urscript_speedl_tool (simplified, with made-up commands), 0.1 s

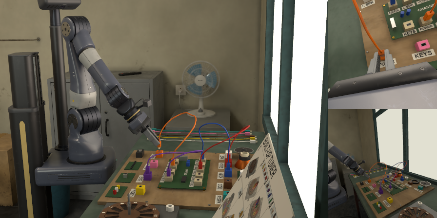R -35 466 1535, 64 77 -9, -15 1 -99, 15. Base. Camera 1317, 0 22 98, 100 2 0

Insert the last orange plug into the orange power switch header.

speedl(in_tool([-0.014, -0.002, 0.016, 0.00, 0.00, 0.00]), a=5)
rq_move(255)
set_base([0.000, 0.000, 0.00])
